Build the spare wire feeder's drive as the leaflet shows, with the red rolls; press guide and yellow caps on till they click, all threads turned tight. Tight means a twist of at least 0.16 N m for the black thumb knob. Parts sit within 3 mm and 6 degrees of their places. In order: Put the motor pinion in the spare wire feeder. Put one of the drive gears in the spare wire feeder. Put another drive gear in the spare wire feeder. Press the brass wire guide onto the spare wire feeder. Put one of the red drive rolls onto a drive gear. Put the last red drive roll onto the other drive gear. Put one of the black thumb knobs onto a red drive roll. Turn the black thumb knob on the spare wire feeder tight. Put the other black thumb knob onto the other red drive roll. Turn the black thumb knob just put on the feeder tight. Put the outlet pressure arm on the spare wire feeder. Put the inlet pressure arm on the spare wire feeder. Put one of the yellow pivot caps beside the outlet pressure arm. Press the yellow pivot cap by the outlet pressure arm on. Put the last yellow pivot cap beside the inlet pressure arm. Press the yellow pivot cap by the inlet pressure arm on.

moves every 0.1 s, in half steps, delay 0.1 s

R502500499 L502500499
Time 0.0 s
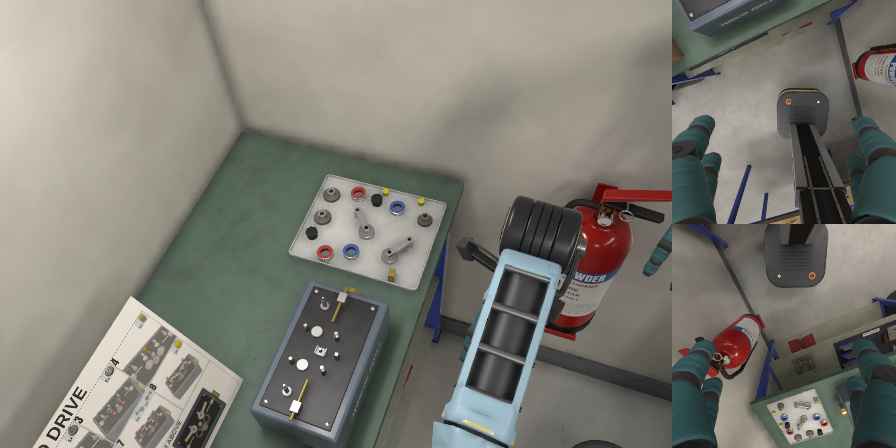C555 R600684360500600500430500429112t519434631i519566631m481566631r481434631e654642413 L537688334500600500570500572111t519566631i519434631m481434631r481566631e513653264

R502504499 L502504499
R502518499e500520500 L502518499e499518503
R503532498e500534500 L503532498e501534502
R503538498e500542500 L503538498e501542502
R502530499e500534500 L502530499e501534502
L502516499
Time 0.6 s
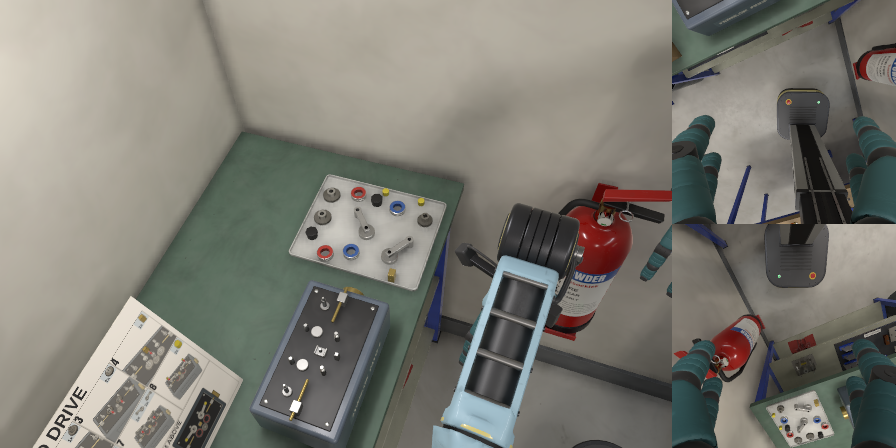C555 R600689360500600500430500429112t519434631i519566631m481566631r481434631e654647413 L537693334500600500570500572111t519566631i519434631m481434631r481566631e513658264

hold
hold
R503500498
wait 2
B500500501
B502499505
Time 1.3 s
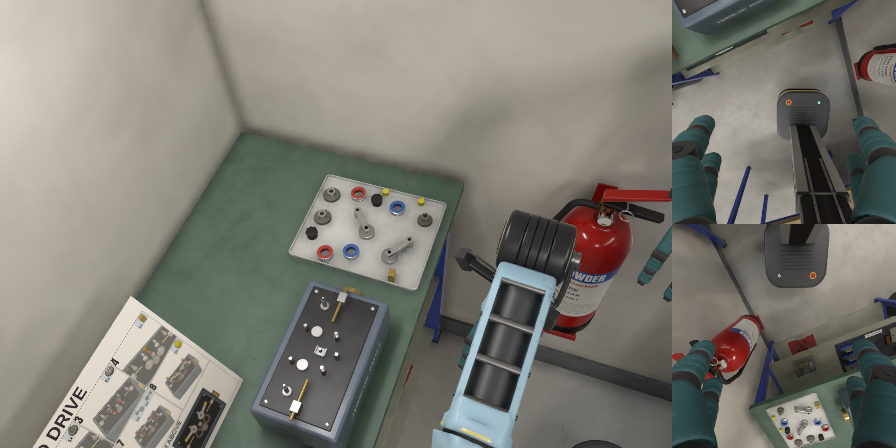C555 R600690360500600500430500429112t519434631i519566631m481566631r481434631e654648413 L537695334500600500570500572111t519566631i519434631m481434631r481566631e513659264

B505498514
B509497524
B513496534
B517495544
B520494553
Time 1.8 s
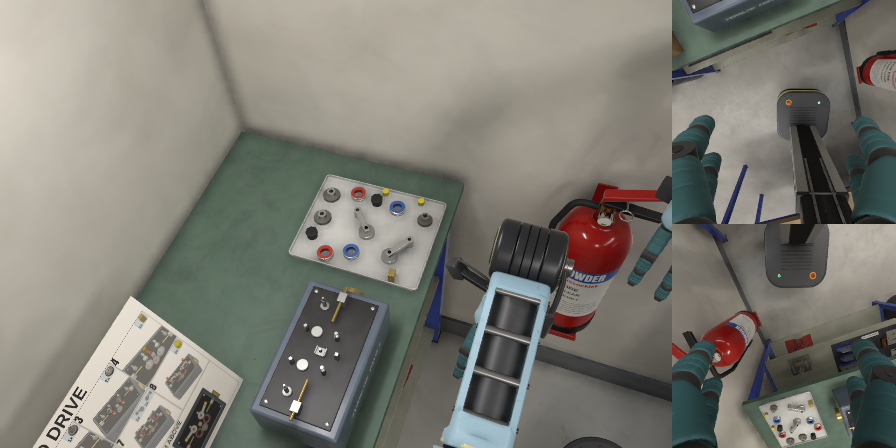C555 R594690361500600500436500423112t519434631i519566631m481566631r481434631e640648419 L533694330500600500564500577111t519566631i519434631m481434631r481566631e514659258

B523494560
B525493567
B527493573
B529492578
B531492582
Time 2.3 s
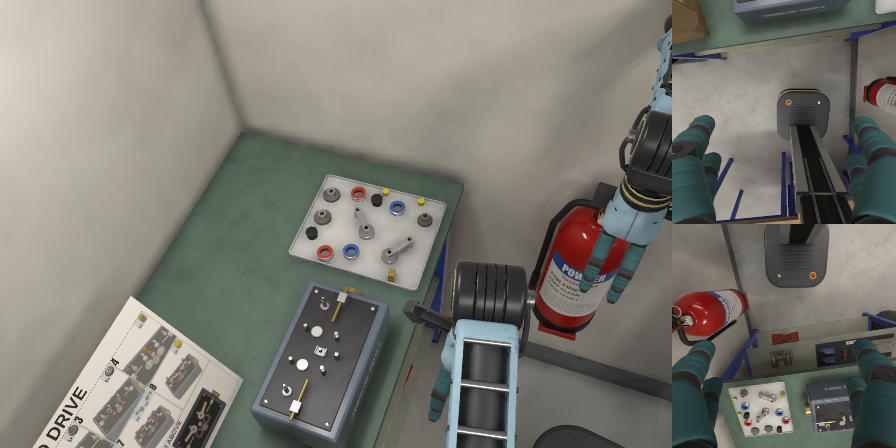C555 R573690361500600500455500411112t519434631i519566631m481566631r481434631e603648428 L521694317500600500545500589111t519566631i519434631m481434631r481566631e520659241

B533491585
B533491586
B533491586
B532492585
B532492583
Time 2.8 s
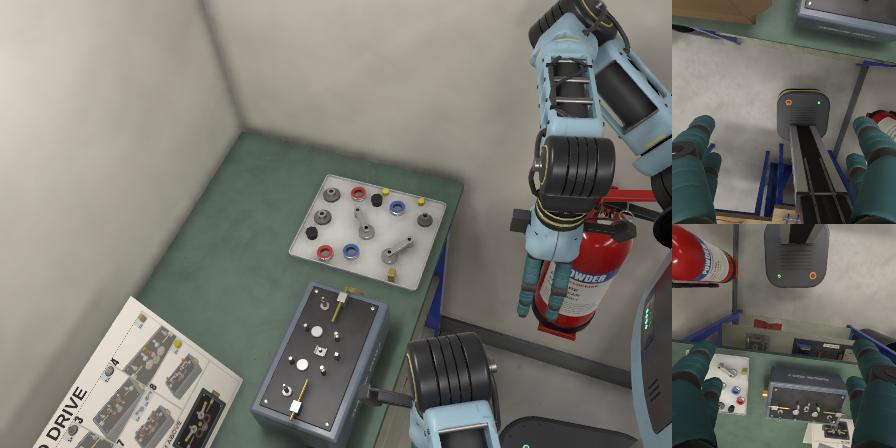C555 R546690355500600500484500401112t519434631i519566631m481566631r481434631e555648427 L509695297500600500516500599111t519566631i519434631m481434631r481566631e532659224

B530492580
B529492576
B527493570
B524494563
B521494556
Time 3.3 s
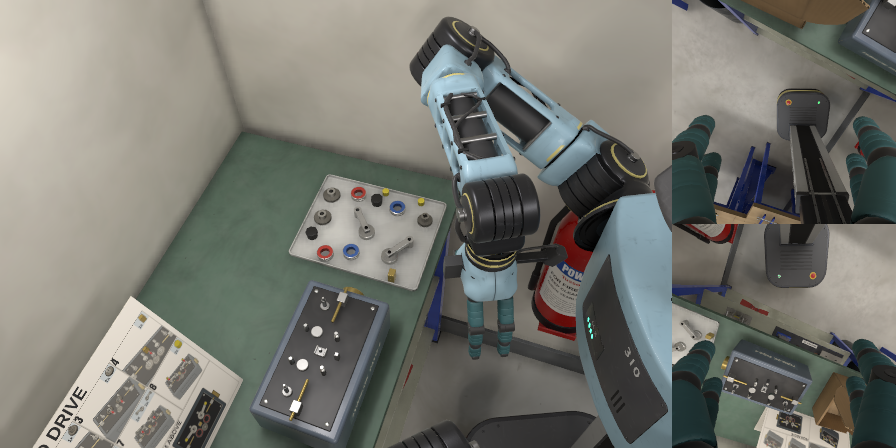C555 R525690341500600500511500401112t519434631i519566631m481566631r481434631e516648415 L505695276500600500489500599111t519566631i519434631m481434631r481566631e546659212

B518495548
B514496539
B511497529
B507497519
B504498509
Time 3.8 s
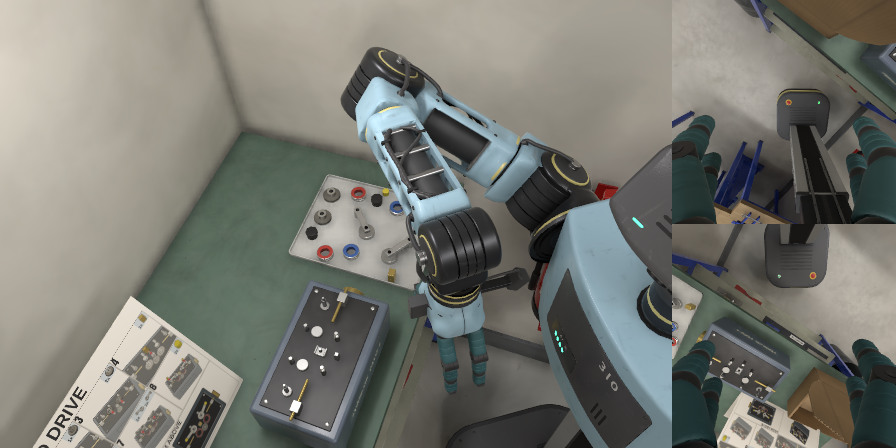C555 R516690332500600500525500403112t519434631i519566631m481566631r481434631e498648405 L506695265500600500475500597111t519566631i519434631m481434631r481566631e554659208

hold
hold
hold
hold
hold
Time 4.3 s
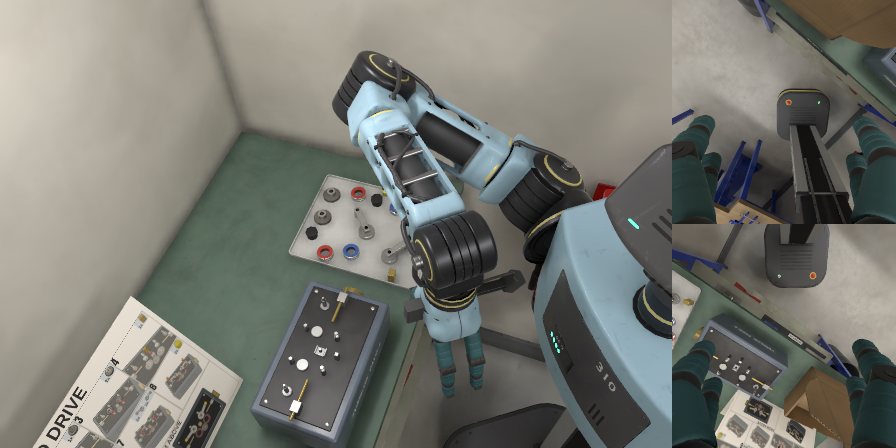C555 R516690332500600500526500403112t519434631i519566631m481566631r481434631e498648405 L506694264500600500474500597111t519566631i519434631m481434631r481566631e554659208

E496500
E478501
E449502
E415503
E383504
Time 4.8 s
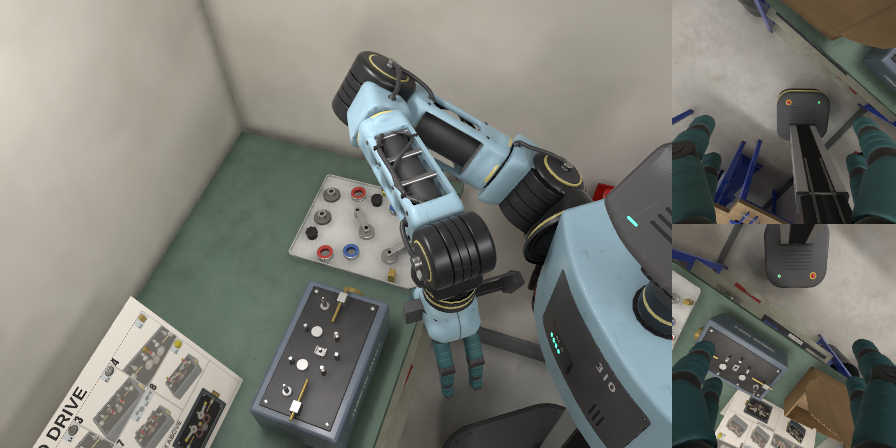C555 R516690332500600500526500403112t519434631i519566631m481566631r481434631e498648405 L506695264500600500474500597111t519566631i519434631m481434631r481566631e554659208

E360504
E347505
E346505
E357504
E379504
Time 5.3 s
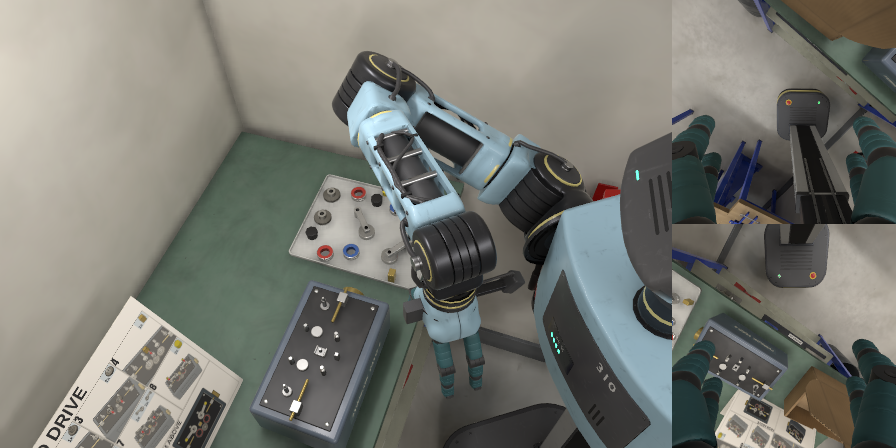C555 R515690332500600500526500403112t519434631i519566631m481566631r481434631e498648405 L506695264500600500474500597111t519566631i519434631m481434631r481566631e554659208

E410503
E446502
hold
hold
hold
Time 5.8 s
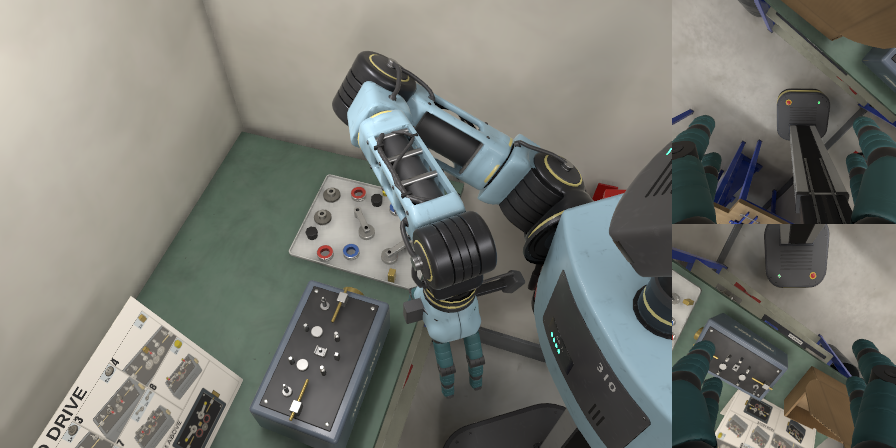C555 R516690332500600500526500403112t519434631i519566631m481566631r481434631e498648405 L506695264500600500474500597111t519566631i519434631m481434631r481566631e554659208

hold
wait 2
R496502525500502500500
R491504552500508500500
R482506590500528497500
R475510618500550494500
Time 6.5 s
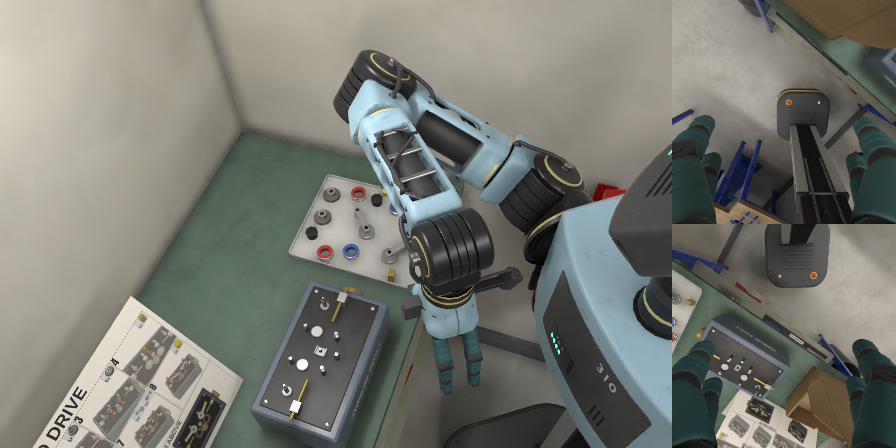C555 R514691336500600500524500403112t519434631i519566631m481566631r481434631e499651411 L506695264500600500474500597111t519566631i519434631m481434631r481566631e554659208

R470512636502568493500
R470512644502578493500
R470512644502580493500
R471512643500582492500
R471516643500582492500
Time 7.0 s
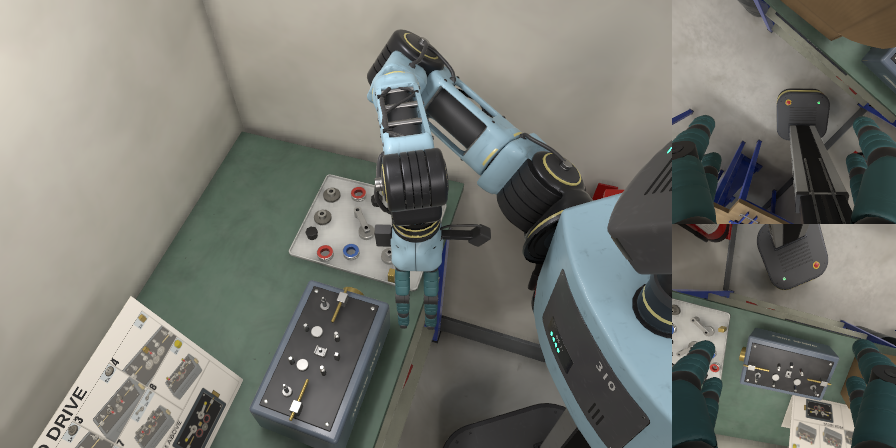C555 R509692359504600498484499401112t519434631i519566631m481566631r481434631e512661432 L506694265500600500474500597111t519566631i519434631m481434631r481566631e554659208

R471522643499584493500
R471536640499584493500
R471550635499584493500e624572541
R474566629497584494500e621570525
R476576622497582494500e617552515
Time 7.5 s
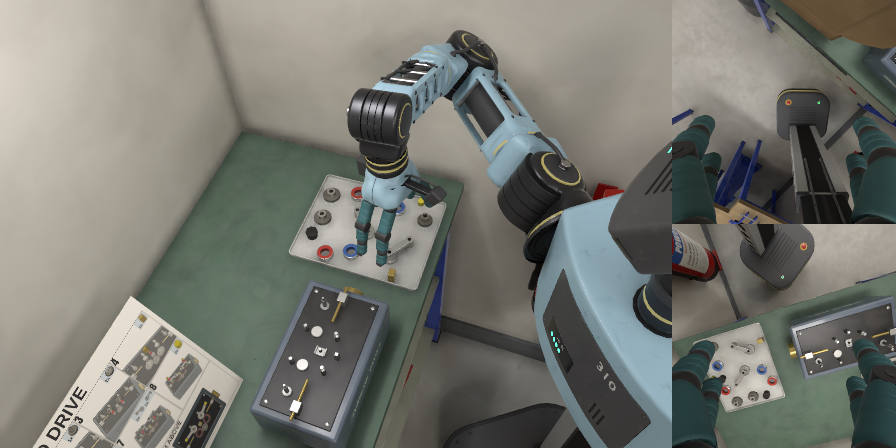C555 R501699388507599491430499428112t519434631i519566631m481566631r481434631e541680448 L506695265500600500474500597111t519566631i519434631m481434631r481566631e554659208

R476584616496582496500e621524508
R478588615497582497500e615496501
R478588618499582499500
R478588618497582500500
R478588618496582501500
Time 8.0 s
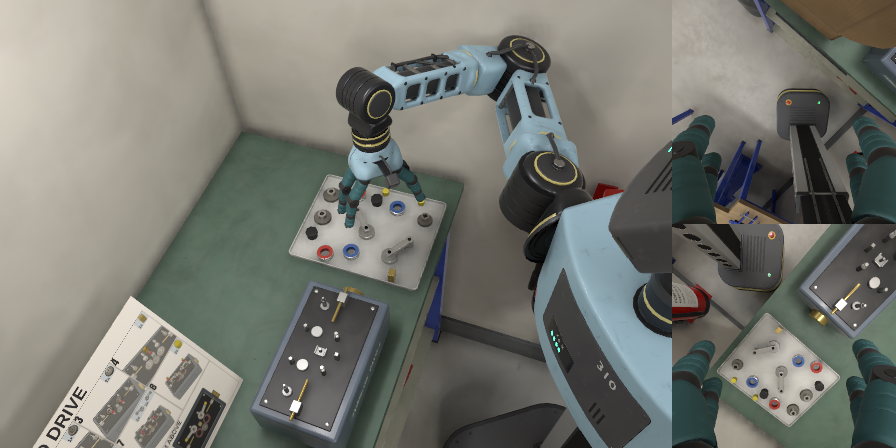C555 R496716411505599484403500475112t519434631i519566631m481566631r481434631e562682449 L506695265500600500474500597111t519566631i519434631m481434631r481566631e554659208

R476590616496582501500
R478586612497578503500e539504492
R481580604497570503500e524506494
R485566584497552503500e513508496
R489552565500532503500e504504499
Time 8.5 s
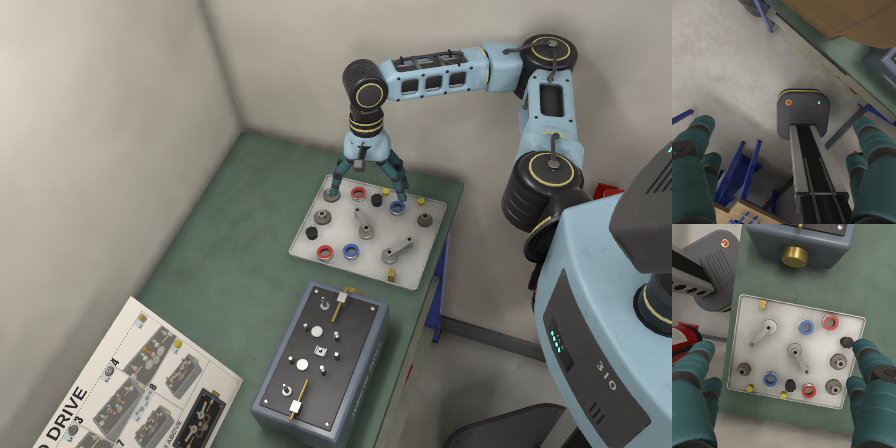C555 R491732432495598480404501526112t519434631i519566631m481566631r481434631e570682447 L506695265500600500474500597111t519566631i519434631m481434631r481566631e554659208

R494532541501516501500e500502500
hold
hold
hold
hold
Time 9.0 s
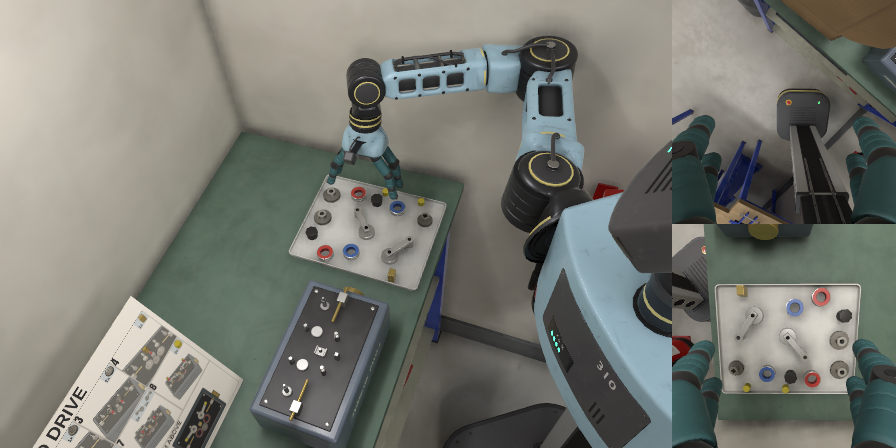C555 R489738439493598480407500536112t519434631i519566631m481566631r481434631e570683447 L506694265500600500474500597111t519566631i519434631m481434631r481566631e554659208

hold
hold
R503498497
R503496497
hold
hold
R503498497
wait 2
R503474497t500512500i500488500m500488500r500512500
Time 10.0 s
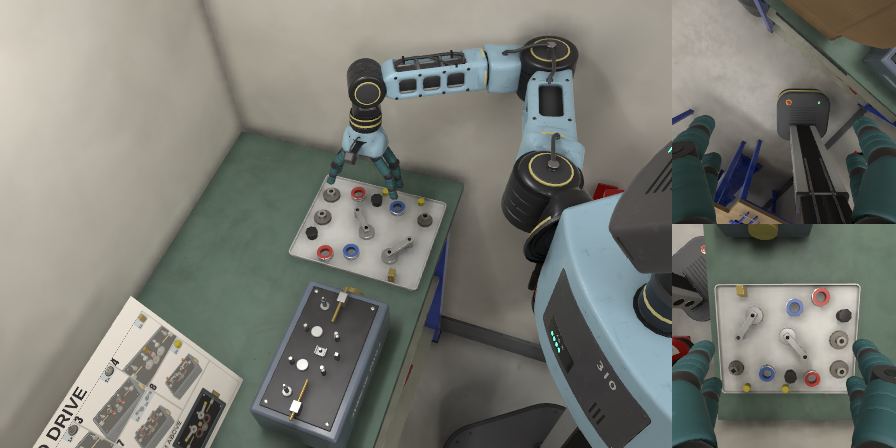C555 R489738439493598481407500536112t519434631i519566631m481566631r481434631e570683447 L506694265500600500474500597111t519566631i519434631m481434631r481566631e554659208

R511452501503502500500
R543444509513508496500t500511500i500489500m500489500r500511500
R583460516522512491500t500511499i500490499m500490499r500510499e566494480
R609500525529516487500t500511500i500489500m500489500r500511500e582494471
R619540527530516486500t500511500i500489500m500489500r500511500e591494463
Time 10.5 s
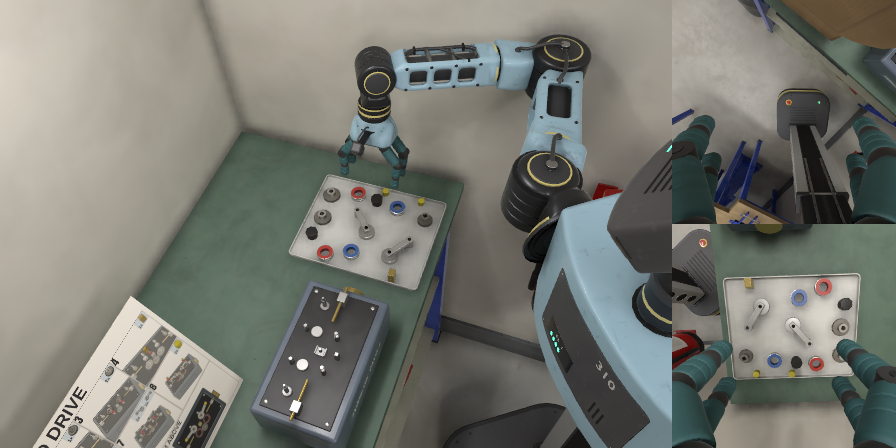C555 R498731441495599490409499541080t519453631i519549631m481549631r481451631e578682445 L506694265500600500474500597111t519566631i519434631m481434631r481566631e554659208

R608580523528516486500t500512500i500489500m500489500r500511500e574490465
R592606521526514484500t500512500i500489500m500489500r500511500e555488471
R578620518525514486500t500512500i500489500m500489500r500511500e535488482 Le501502499
R570626514525514486500t500512500i500488500m500488500r500512500e509474495
R562626511523512487500t500512500i500488500m500488500r500512500e487470506
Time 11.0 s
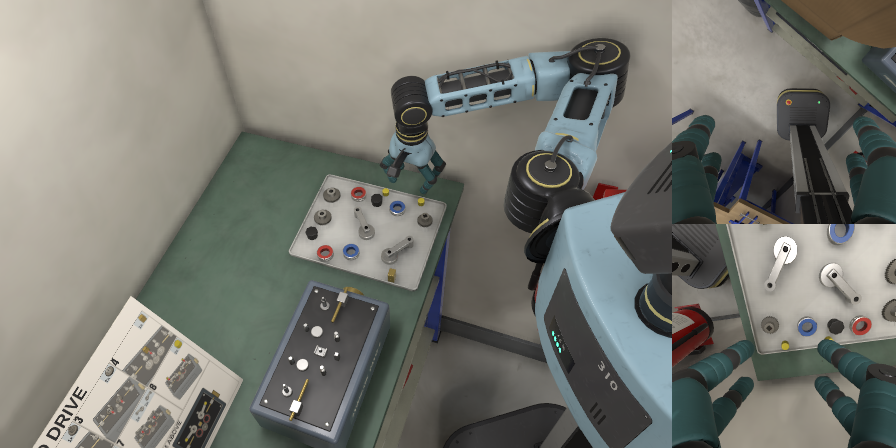C555 R516750446504600508413500550045t519471631i519533632m481533632r481467632e589679440 L506694265500600500474500597111t519566631i519434631m481434631r481566631e554659208

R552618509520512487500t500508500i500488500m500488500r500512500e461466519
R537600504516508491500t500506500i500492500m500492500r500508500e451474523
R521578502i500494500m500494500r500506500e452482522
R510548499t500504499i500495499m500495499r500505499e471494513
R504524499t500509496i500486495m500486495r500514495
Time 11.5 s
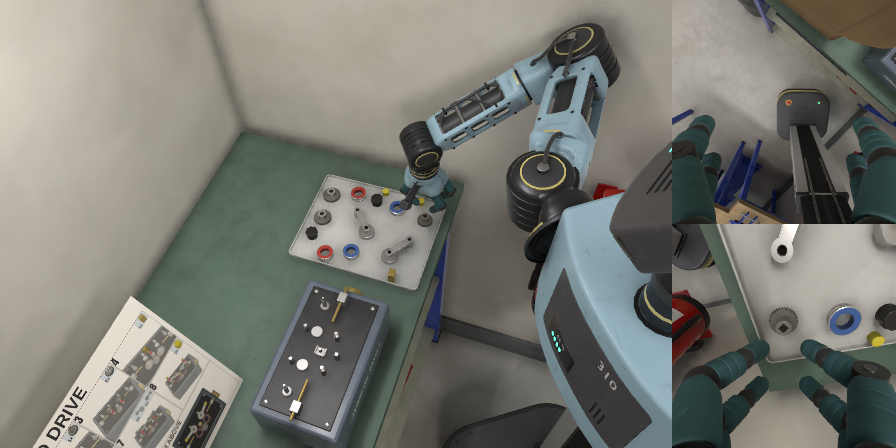C555 R523770448511598518416500555023t519481631i519520631m481520631r481480631e581674444 L506694265500600500474500597111t519566631i519434631m481434631r481566631e554659208

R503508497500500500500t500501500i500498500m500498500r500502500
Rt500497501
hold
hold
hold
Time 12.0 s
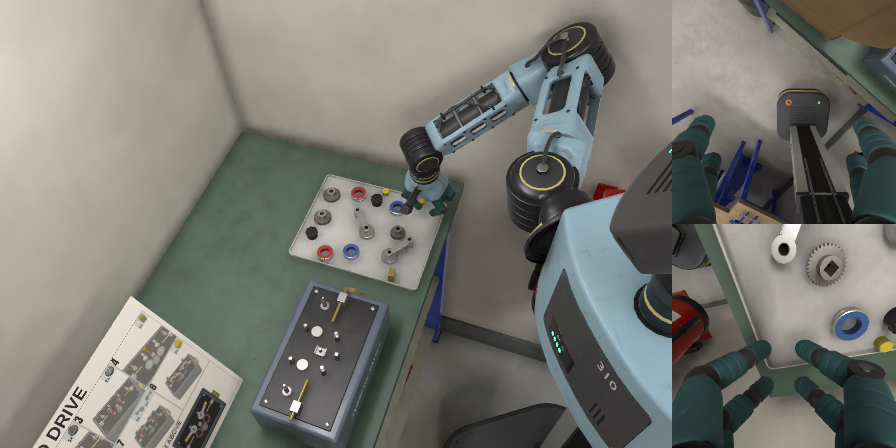C555 R523771448511598518416500555021t519481631i519518631m481518631r481482631e580675444 L506694265500600500474500597111t519566631i519434631m481434631r481566631e554659208

hold
R503474500t500494500i500506500m500506500r500494500
R499448499497498503500t500483500i500518500m500518500r500482500
R482416495488494508500t500472500i500529500m500529500r500471500
R461398487480488513500t500466500i500536500m500536500r500464500e538492482
R436392480471484516500t500472500i500533499m500533499r500467499e517506492
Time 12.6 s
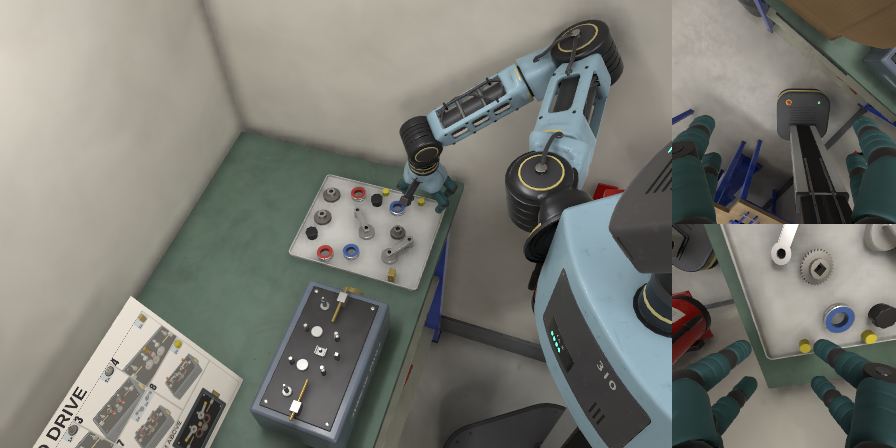C555 R520761447508599513415499553074t519453632i519544632m481544632r481456632e585672442 L506694265500600500474500597111t519566631i519434631m481434631r481566631e554659208

R416398474468482518500t500482500e496516504
R398410471465482518500t500490499e465524518
R387426468465482518500e441528527
R383444466465482515500
R387460465468482516500
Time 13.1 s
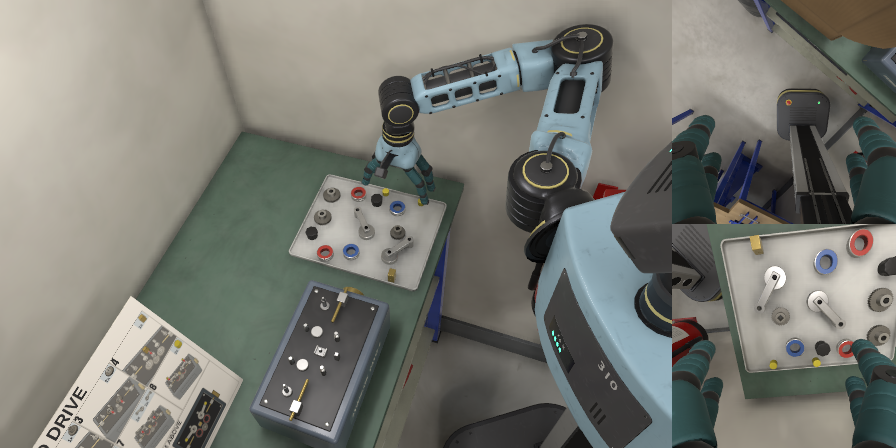C555 R504745442497600494410500543112t519434631i519565631m481565631r481435631e582675444 L506694265500600500474500597111t519566631i519434631m481434631r481566631e554659208

R405474470477488510500
R426484475485492508500
R455490484
R478494491
hold
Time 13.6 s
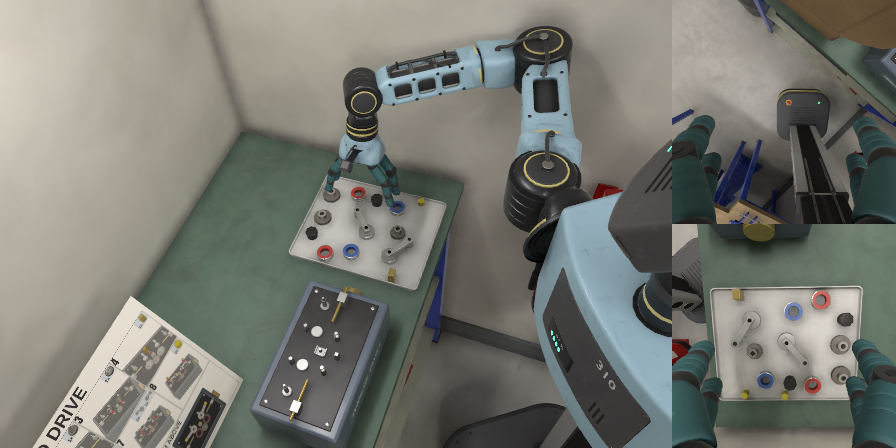C555 R487741437493598480407501537112t519434631i519565631m481565631r481434631e567678448 L506695265500600500474500597111t519566631i519434631m481434631r481566631e554659208

R500498497
hold
hold
R504474499t500506500i500494500m500494500r500506500
R508454500504500499500t500512500i500488500m500488500r500512500
R537458504517498495500t500512500i500488500m500488500r500512500e526498495
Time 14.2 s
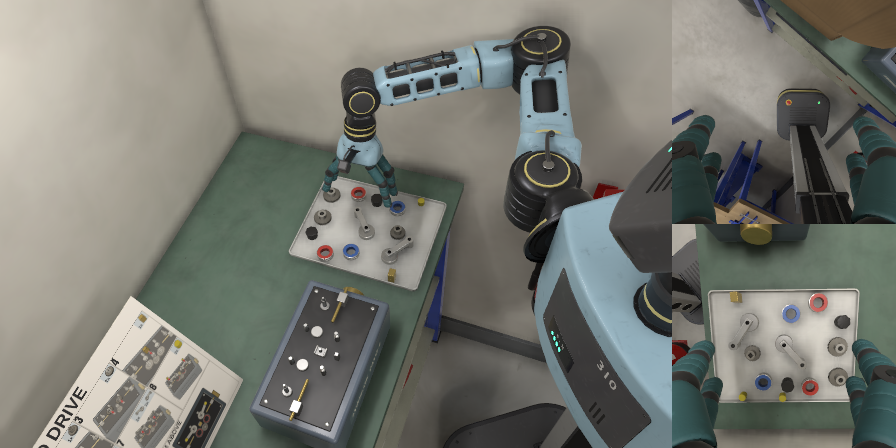C555 R486739437493598480407500537109t519437631i519562631m481562631r481438631e567678448 L506694265500600500474500597111t519566631i519434631m481434631r481566631e554659208

R566484510529496490500t500511500i500489500m500489500r500511500
R583534514536494486500t500512500i500489500m500489500r500511500
R581576515536494486500t500512500i500489500m500489500r500511500
R569610510535494487500t500511500i500489500m500489500r500511500e514486495
R556626508533494489500t500512500i500489500m500489500r500511500
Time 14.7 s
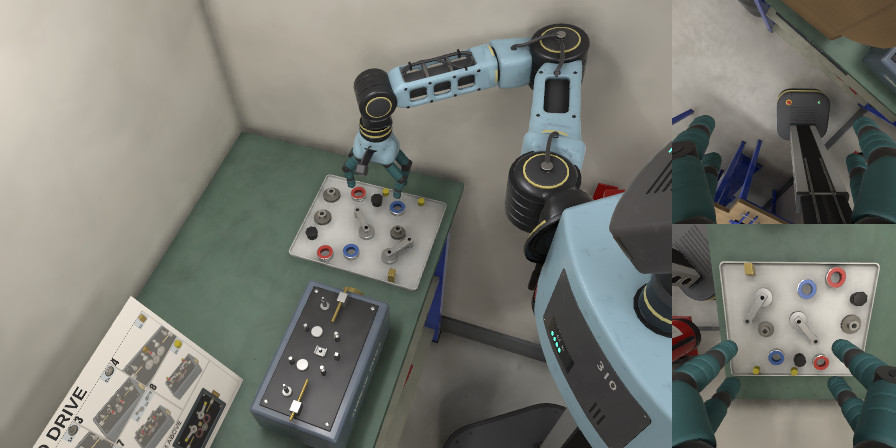C555 R498742440499600499406499534072t519457631i519545631m481545631r481455631e574675446 L506694264500600500474500597111t519566631i519434631m481434631r481566631e554659208

R544630503530494489500t500512500i500489500m500489500r500511500
R535622503529494490500t500512500i500489500m500489500r500511500
R525602501522496494500t500512500i500488500m500488500r500512500
R516578499513496496500t500512500i500488500m500488500r500512500
R507548499t500506500i500488500m500488500r500512500e473510506
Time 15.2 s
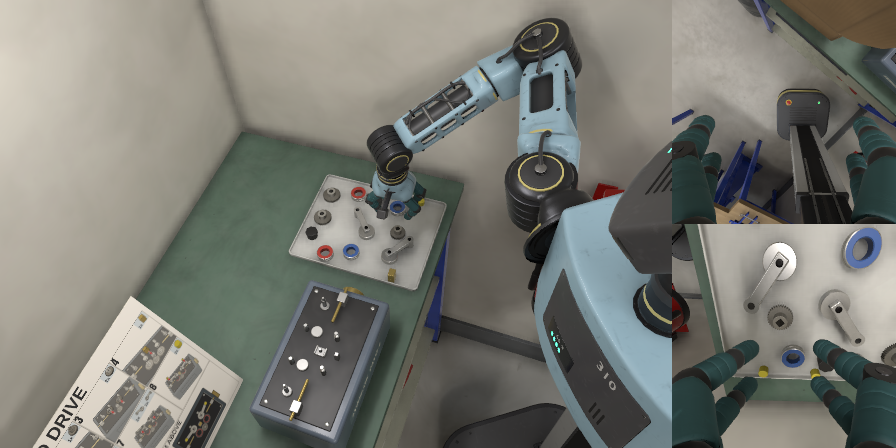C555 R506766441506598518405500531037t519475631i519529632m481529632r481471632e566674448 L506695265500600500474500597111t519566631i519434631m481434631r481566631e554659208

R504524499t500504500i500494500m500494500r500506500
Ri500498499m500498499r500502499
Rt500506499i500493498m500493498r500507498
Rt500501500i500497500m500497500r500503500
Rt500499500
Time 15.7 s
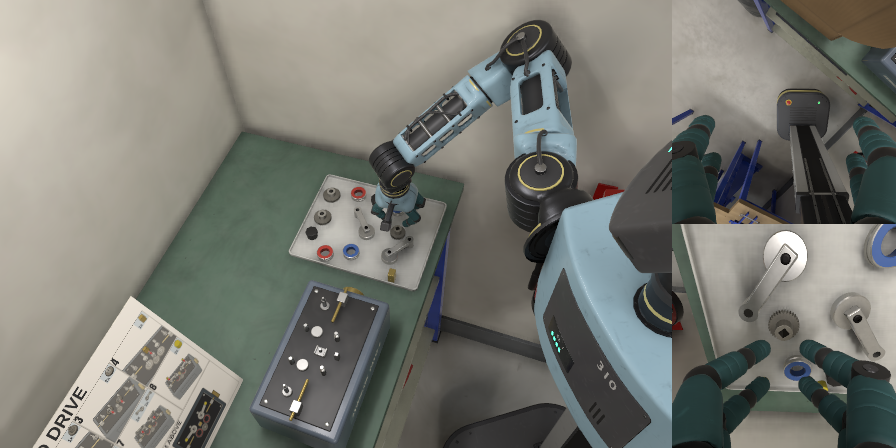C555 R506771441506598520405500530022t519482631i519520631m481520631r481480631e565675448 L506694265500600500474500597111t519566631i519434631m481434631r481566631e554659208

R501500499
R501508499i500501500m500501500
R503516500
R503524500
R503528500
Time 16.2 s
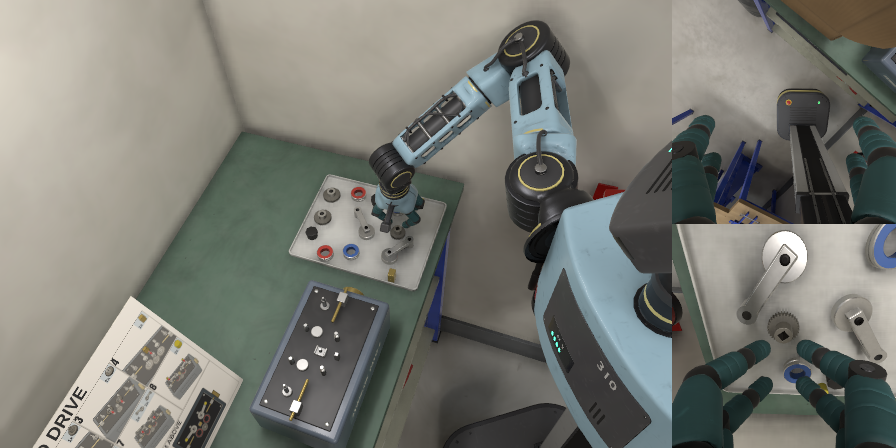C555 R506773441506598520405500530021t519481631i519519631m481519631r481482631e563676449 L506694265500600500474500597111t519566631i519434631m481434631r481566631e554659208

R501528499
R501524499
R503518497
R503512497
hold
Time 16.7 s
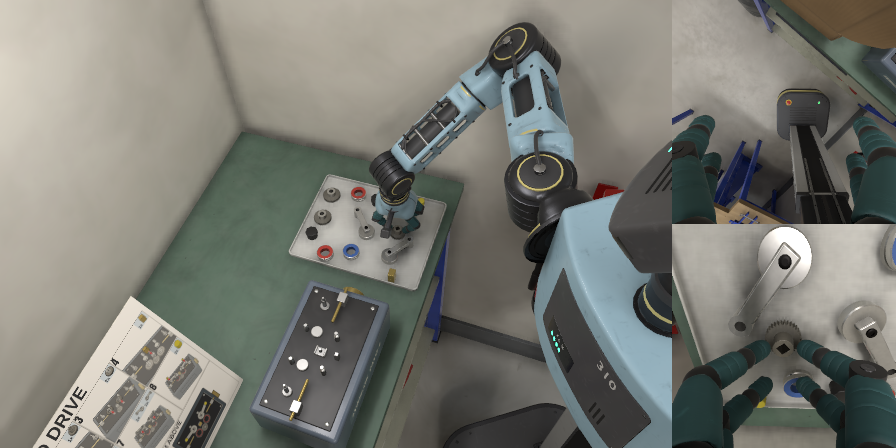C555 R506778441506598520405500530021t519481631i519519631m481519631r481482631e560677449 L506694265500600500474500597111t519566631i519434631m481434631r481566631e554659208

hold
hold
R503498500
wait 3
Rt500505500i500495500m500495500r500506500
hold
Rt500505500i500495500m500495500r500506500
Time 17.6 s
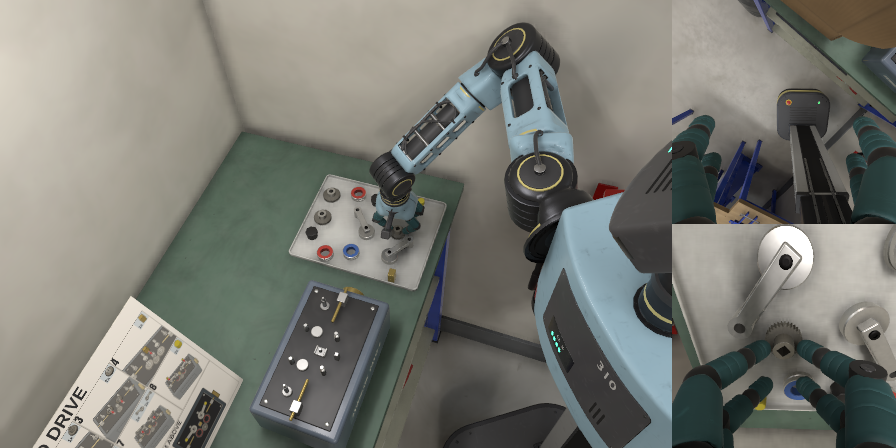C555 R506778441506598520405500530020t519482631i519518631m481518631r481483631e560677449 L506694265500600500474500597111t519566631i519434631m481434631r481566631e554659208

Rt500500499i500500499m500495500r500505500
Rm500495500
Rt500507498i500491497m500493498r500507497
Rt500512496i500483494m500487494r500514493
Rt500515494i500477490m500483490r500518489
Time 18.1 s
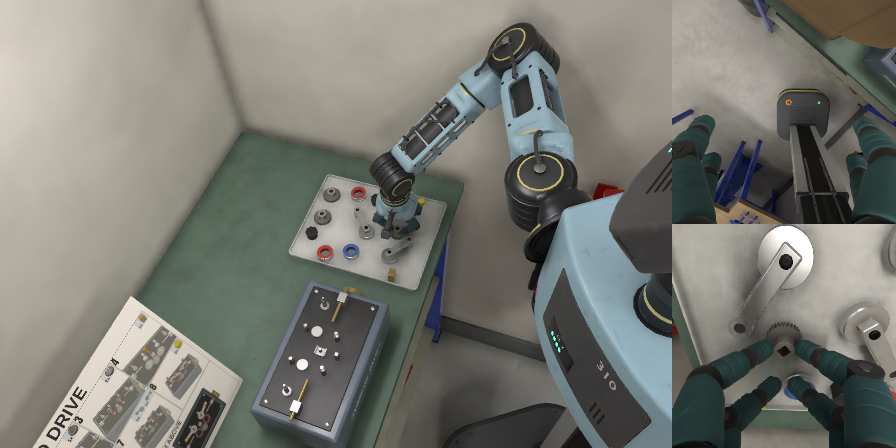C555 R506778441506598520405500530014t519485631i519516631m481509630r481492630e560677449 L506694265500600500474500597111t519566631i519434631m481434631r481566631e554659208

Rm500486492r500514492
Rt500514494
Rr500513493
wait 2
R501474499
R500448494500504500500
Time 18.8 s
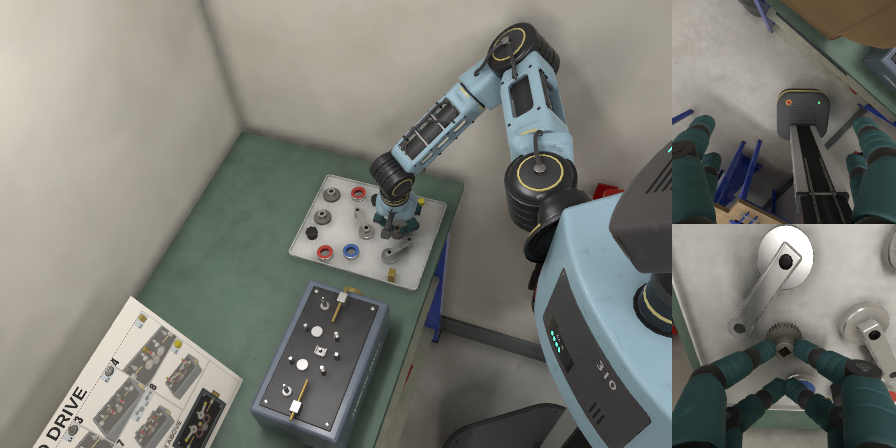C555 R506778441506598520405500530012t519487630i519515631m481506629r481495628e560676449 L506694265500600500474500597111t519566631i519434631m481434631r481566631e554659208

R494418476500512500500e537496496
R487400450500520500500
R476396424500524500500
R469402404501528499500
R462412391501528499500
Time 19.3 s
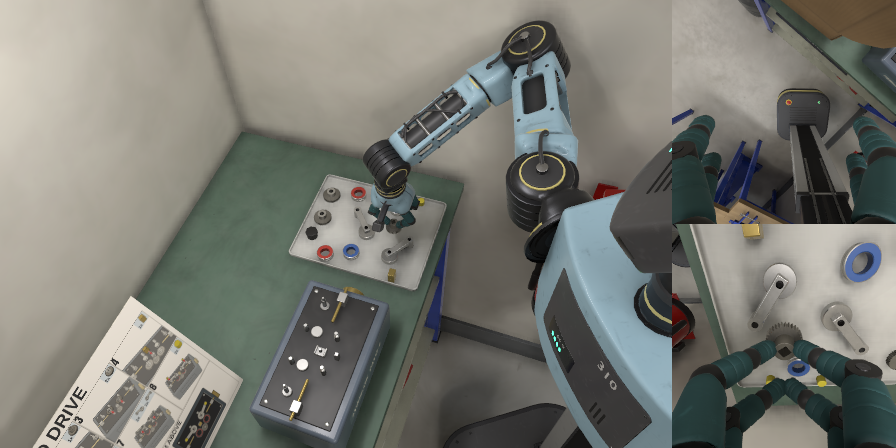C555 R503760432508598519409499541012t519487630i519515631m481506629r481495628e563676449 L506694265500600500474500597111t519566631i519434631m481434631r481566631e554659208

R461418384501528499500
R460420382500528500500
R461422381500528500500
R462426378500528500500
R459434375500528500500
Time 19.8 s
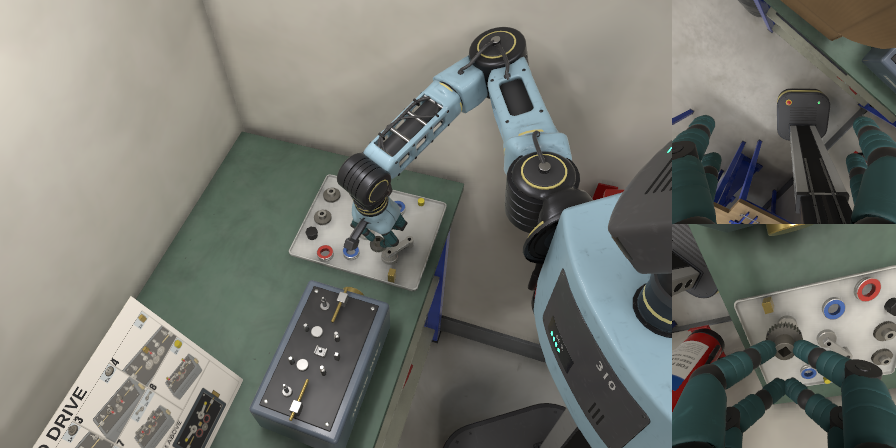C555 R495745409511598518418499558012t519487630i519515631m481506629r481495628e546678449 L506694265500600500474500597111t519566631i519434631m481434631r481566631e554659208

R458446371500528500500
R456458366499528499500
R455470362499528499500
R454478361499528501500e363492427 Le500500500
R454484361499528501500
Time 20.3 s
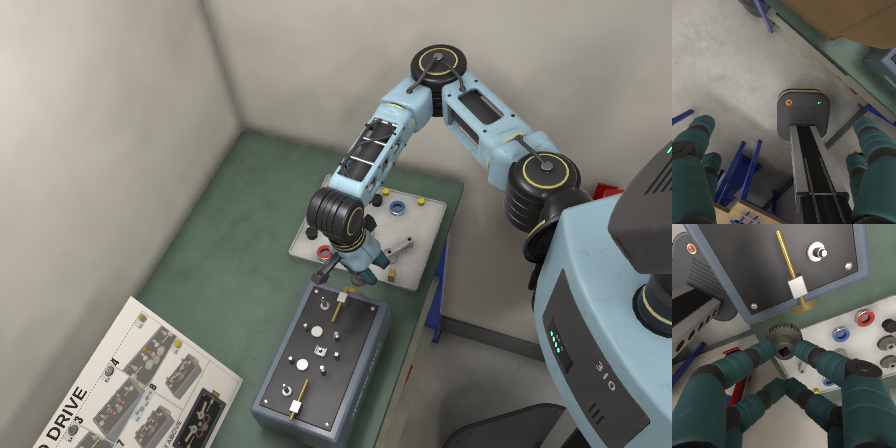C555 R486737384515598515430500572012t519487630i519515631m481506629r481495628e519679440 L506695265500600500474500597111t519566631i519434631m481434631r481566631e554659208

R455488362499528501500
R458496368499528501500
R462506378499526501500
R471522410499520501500
R484534444
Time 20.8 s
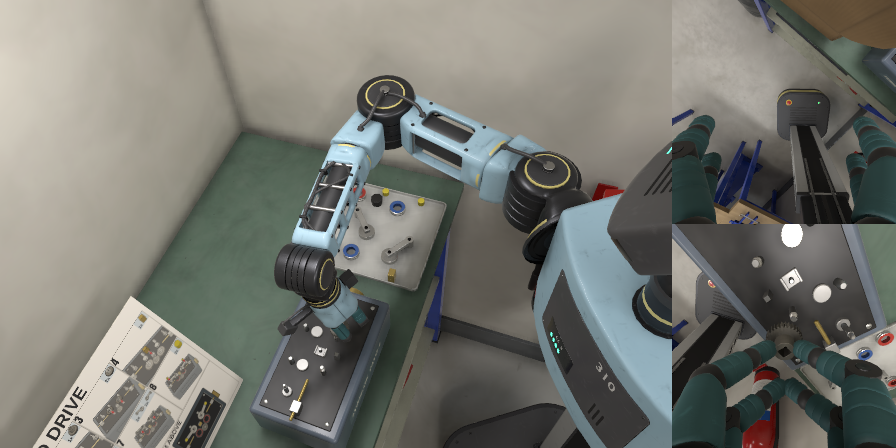C555 R478737359518598513444499583012t519487630i519515631m481506629r481495628e500678422 L506695264500600500474500597111t519566631i519434631m481434631r481566631e554659208

R494532476
hold
R501508499499502501500
hold
hold
